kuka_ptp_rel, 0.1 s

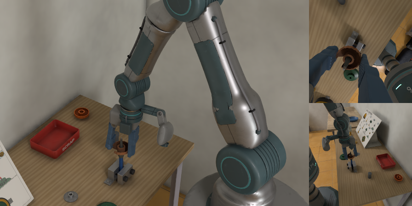R joints 0 27 130 3 23 -116, 432 6 124, 0 2 -100, -92 -40 0, 53. Torso joints 255. Base. Camera -383 804 1168, 54 -59 -60, -71 -70 5

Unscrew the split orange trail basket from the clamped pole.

PTP_REL {A1 0.54, A2 0.25, A3 -0.76, A4 -0.05, A5 0.55, A6 -13.01}
GRIP(44.2)
